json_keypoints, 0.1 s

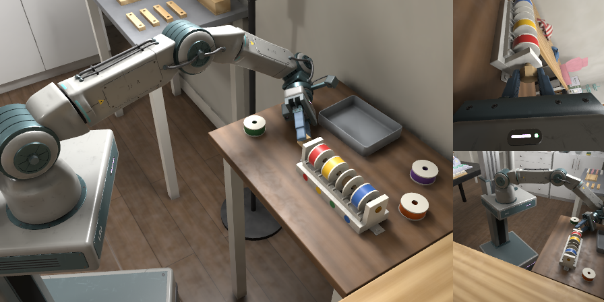R 627 144 837, -6 -97 -23, -40 -19 90, 30. Camera 439 -684 1591, 0 73 -68, 100 -5 -4
{"arm": {"points": [634.1, 260.7, 864.3, 636.9, 148.8, 814.3, 617.1, 139.4, 859.2]}}

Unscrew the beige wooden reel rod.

{"arm": {"points": [621.0, 257.5, 883.2, 646.9, 156.8, 815.5, 606.4, 136.7, 859.3]}}
